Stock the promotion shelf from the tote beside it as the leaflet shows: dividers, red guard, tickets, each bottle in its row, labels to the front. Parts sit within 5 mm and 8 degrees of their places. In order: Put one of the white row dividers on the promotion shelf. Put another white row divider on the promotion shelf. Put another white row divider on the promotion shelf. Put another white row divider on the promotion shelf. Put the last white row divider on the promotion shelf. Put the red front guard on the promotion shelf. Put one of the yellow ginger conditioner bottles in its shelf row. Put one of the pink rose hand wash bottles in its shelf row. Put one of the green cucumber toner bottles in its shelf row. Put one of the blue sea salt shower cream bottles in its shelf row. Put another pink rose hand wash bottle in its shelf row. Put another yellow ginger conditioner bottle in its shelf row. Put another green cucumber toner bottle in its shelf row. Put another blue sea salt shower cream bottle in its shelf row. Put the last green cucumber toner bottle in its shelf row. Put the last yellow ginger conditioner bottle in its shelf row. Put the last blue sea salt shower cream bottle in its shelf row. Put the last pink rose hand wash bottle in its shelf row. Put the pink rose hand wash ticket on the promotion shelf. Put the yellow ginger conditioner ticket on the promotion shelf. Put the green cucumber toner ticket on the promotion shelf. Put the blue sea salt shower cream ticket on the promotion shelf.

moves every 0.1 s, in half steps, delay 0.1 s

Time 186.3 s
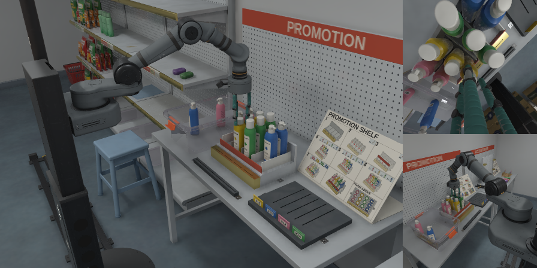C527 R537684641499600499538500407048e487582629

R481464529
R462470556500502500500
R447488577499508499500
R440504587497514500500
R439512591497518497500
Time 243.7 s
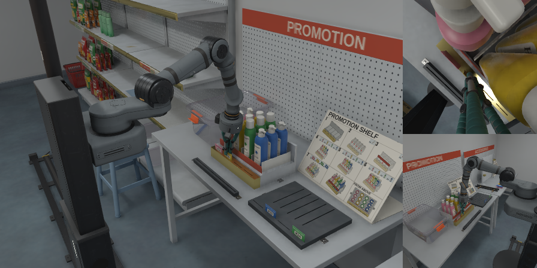C527 R523721634491598518586498550006e511595605

hold
R500500500500500500512
hold
hold
R500500500
R500498500
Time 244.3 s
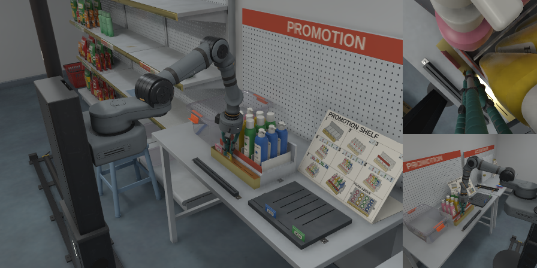C527 R523721634491598518586498550018e511595605

R499484501
R497468497
R491460475
R489462445499500499503
R509478419496500499500
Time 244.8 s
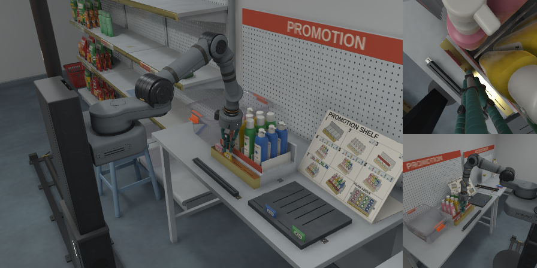C527 R522714630492598518586498550018e509587600

R534496405494500497500
R545506399491500497500
R547506400490500496500
R547506400489500494500
R545506399487500493504
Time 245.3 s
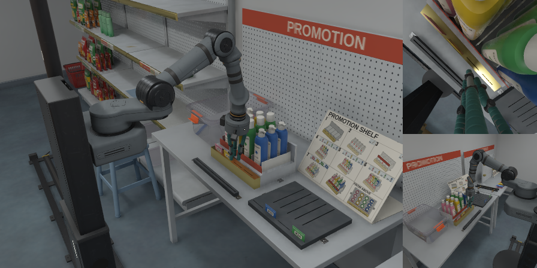C527 R531713604495599512586498550021e517585584

R545506399486500495500
R547504400486500495505
R545504399487500493500
R547506398486500492500
R548506396486500492500
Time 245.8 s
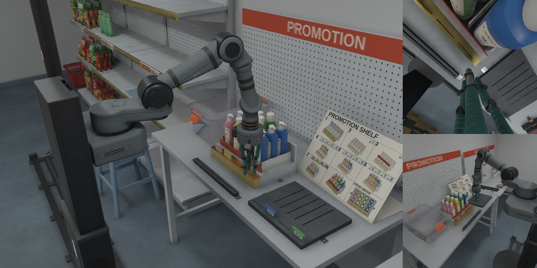C527 R543714577500600501586499551026e523586569

R548504402487500493500
R548504399487502493500
R548504399486502492500
R550502400486500492500
R550502400487500493500
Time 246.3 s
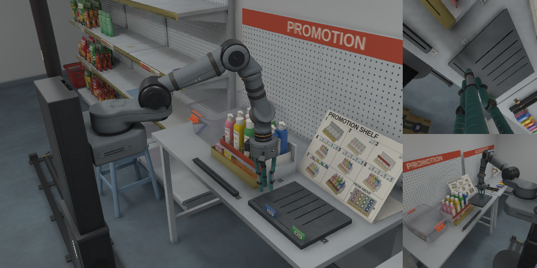C527 R557716547507599489586499551026e526589554

R551504399487500493500
R550504398487500493500
R551502399487500493500
R550504400489502494500
R544506409493502496500
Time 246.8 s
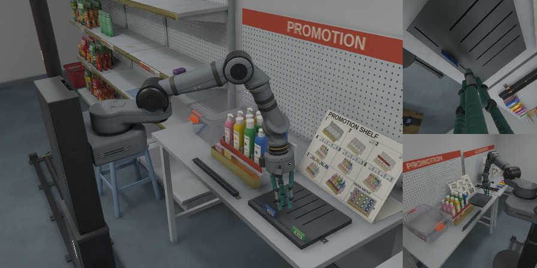C527 R568717522511597480586500551026e528596539

R539510420496500496500
R528518446
R515522470
R510514490
R504504499
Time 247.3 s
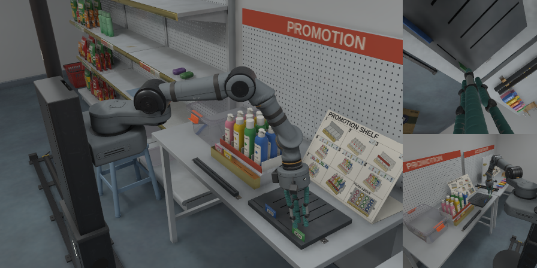C527 R575721506513597478586500550026e529604531

hold
hold
R501516499
R501532499
R500536500
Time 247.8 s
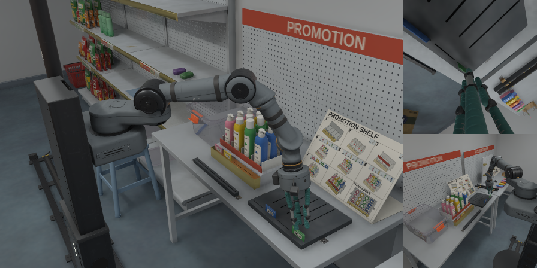C527 R576723506513597478586500550026e530607531

R500528500
R500518500
hold
hold
R500500500500500500474
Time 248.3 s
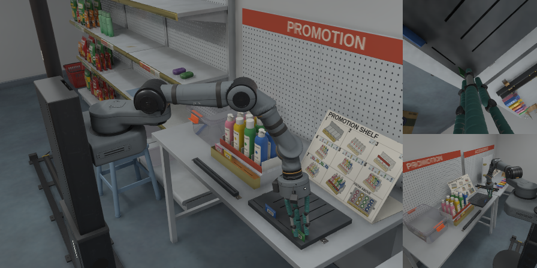C527 R576728506513597478586500550026e530611530

hold
hold
hold
hold
hold
